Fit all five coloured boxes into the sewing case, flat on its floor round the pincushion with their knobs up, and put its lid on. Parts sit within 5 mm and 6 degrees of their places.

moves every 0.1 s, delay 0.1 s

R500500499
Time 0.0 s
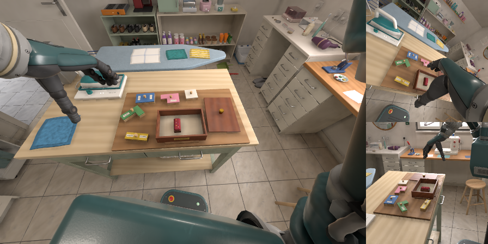C557 R448549299500600500516500599096t515488623i521606624m504606625r487607622l472604602e525482275 E509557

B499503502
B496512508
B492524515
B489537523
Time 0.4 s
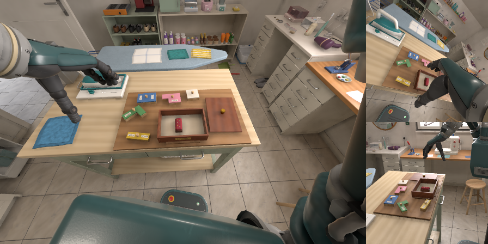C557 R447548299499600500516500599096t515488623i521606624m504606625r487607622l472604602e523482275 E509557

B486546529
B483553533
B481556535
B481556535
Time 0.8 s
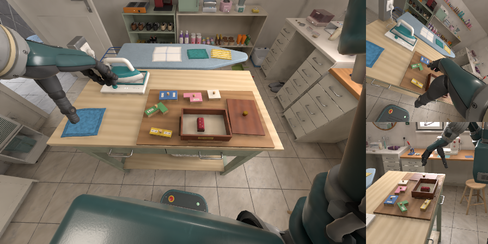C557 R448549299500600500516500599096t515488623i521606624m504606625r487607622l472604602e525482275 E509557

R501499498 B482553534
B484548531
B487540526
B491530519
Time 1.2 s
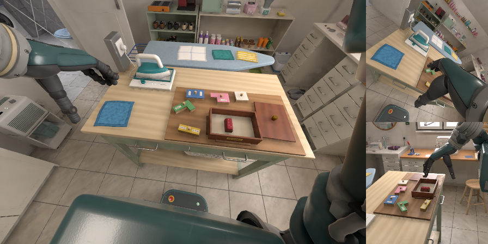C557 R448549299500600500516500599096t515488623i521606624m504606625r487607622l472604602e529482275 E509557

B494518512
hold
hold
hold
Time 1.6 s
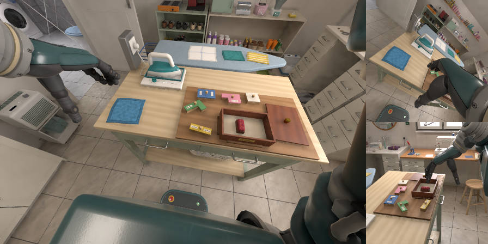C557 R449549299500600500516500599096t515488623i521606624m504606625r487607622l472604602e527482275 E509557

hold
hold
hold
hold
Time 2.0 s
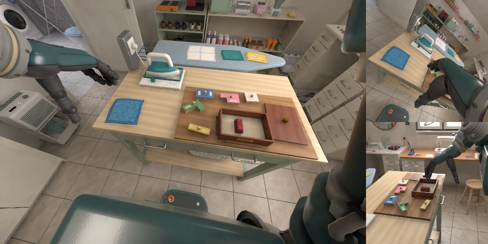C557 R448549299500600500516500599096t515488623i521606624m504606625r487607622l472604602e526482275 E509557

hold
hold
E496499
E476494
E445487
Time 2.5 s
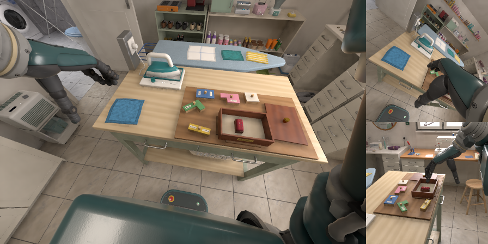C557 R447549299500600500515500599096t515488623i521606624m504606625r487607622l472604602e525482275 E509557

E412479
E392474
E390473
E410478
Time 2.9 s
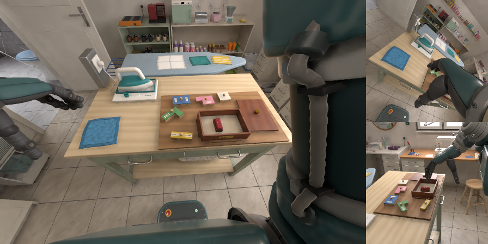C552 R428550275500600500481500598096t515488623i521606624m504606625r487607622l472604602e509484279 E489552

E443486
hold
hold
hold
